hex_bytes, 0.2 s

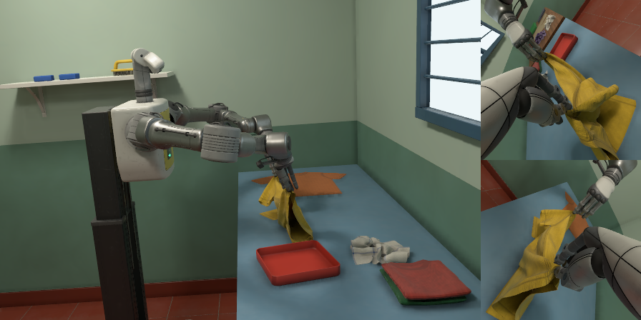R 146 499 1668, 31 95 5, -8 -3 100, 0, tips 20 54 130, 27 64 137, 7 58 134, -11 53 131. L 122 501 1951, 31 95 -5, -2 6 100, 0, tips 21 -60 129, 29 -62 138, 6 -45 130, -11 -52 131. Base. Camera 1482, -2 22 98, 100 7 0

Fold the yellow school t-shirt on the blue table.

81F802804800800800FFF80080080080080080080080080080080080081A801800800800800FFF800800800800800800800800800800800800800800800
